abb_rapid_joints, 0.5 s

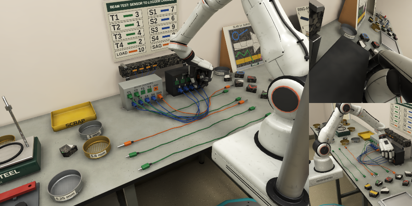R joints -4 30 101 -63 73 106, 625 -93 42, 4 0 -100, -10 -99 0, 8, tips 22 52 175, 33 82 177, 8 81 177, -14 57 91, -30 56 82. Torso joints 468. Base. Camera -234 552 539, 80 -34 -49, -44 -90 -9
MoveAbsJ [-4.4,30.4,100.8,-62.7,72.8,105.8], vmax, fine, tool0;
g_MoveTo 8.0;
Set_thumb [21.9,52.1,175.5];
Set_index [33.4,82.2,177.5];
Set_middle [8.4,80.6,177.3];
Set_ring [-14.0,57.5,90.6];
Set_little [-30.1,56.2,81.9];
Set_torso [468.4];
Set_base [0.0,0.0,0.0];

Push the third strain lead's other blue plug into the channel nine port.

MoveAbsJ [-4.7,31.6,98.3,-62.7,74.3,104.5], vmax, fine, tool0;
g_MoveTo 0.0;
Set_thumb [24.0,77.3,166.0];
Set_index [30.7,68.9,172.5];
Set_middle [7.9,67.6,171.2];
Set_ring [-13.9,58.7,83.0];
Set_little [-29.7,58.2,75.7];
Set_base [-0.2,-0.1,0.0];
